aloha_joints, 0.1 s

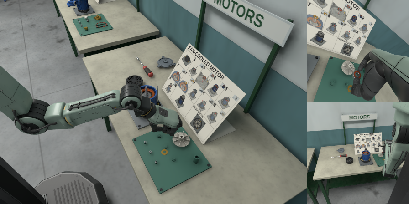R joints 21 11 97 -1 -70 3, 623 -197 112, 2 0 -100, 91 -42 1, 13, tips 22 33 129, 23 77 131, 8 54 75, -13 51 67. Torso joints 780. Base. Camera 343 -642 835, 31 62 -72, 89 -45 0
[0.375, 0.188, 1.686, -0.026, -1.214, 0.057, 0.12, 0.022, 0.033, 0.129, 0.023, 0.077, 0.131, 0.008, 0.054, 0.075, -0.013, 0.051, 0.067, 0.780, 0.000, 0.000, 0.000]

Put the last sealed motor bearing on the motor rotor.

[0.240, 0.167, 1.779, -0.126, -1.297, 0.222, 0.00, 0.022, 0.040, 0.126, 0.024, 0.070, 0.128, 0.008, 0.054, 0.075, -0.013, 0.051, 0.068, 0.780, 0.000, 0.000, 0.000]
